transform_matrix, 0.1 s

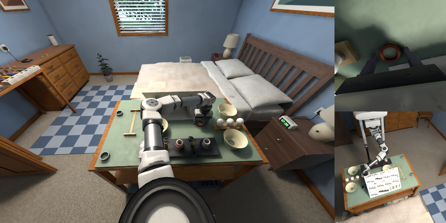R 767 -241 27, 0 0 -100, -1 100 0, 72. Base. Head 0 45. Camera 251 0 659, 71 0 -71, 0 -100 0
matrix: -1.000 -0.007 -0.003 0.767 -0.007 1.000 -0.004 -0.241 0.003 -0.004 -1.000 0.027; gripper: 0.072
base: 0.000 0.000 0.000
head: -0.001 0.784

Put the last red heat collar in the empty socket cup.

matrix: -1.000 -0.007 -0.003 0.767 -0.007 1.000 -0.001 -0.241 0.003 -0.001 -1.000 0.027; gripper: 0.033
